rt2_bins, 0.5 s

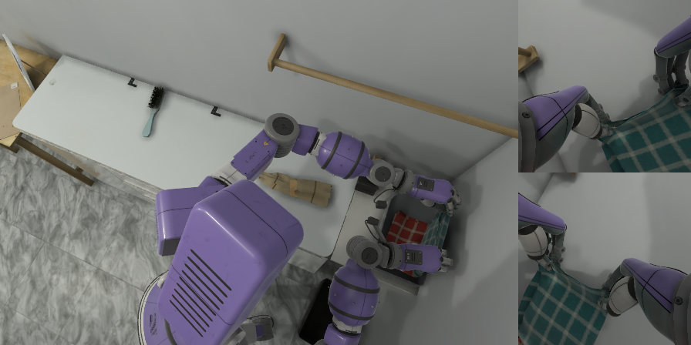R 604 17 1030, 62 -12 -78, 72 -33 61, 0, tips 15 41 122, 21 56 125, 4 56 124, -12 53 121. L 680 126 1037, 54 -43 -72, -66 31 -68, 0, tips 15 -38 126, 23 -51 126, 5 -51 126, -13 -47 121. Base. Camera 199 -12 1965, 0 37 -93, 98 -20 -8

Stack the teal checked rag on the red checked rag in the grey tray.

0 114 137 115 128 128 128 255 128 128 128 128 128 128 128 128 128 128 128 128 114 137 115 128 128 128 255 128 128 128 128 128 128 128 128 128 128 128 128 128 128 128
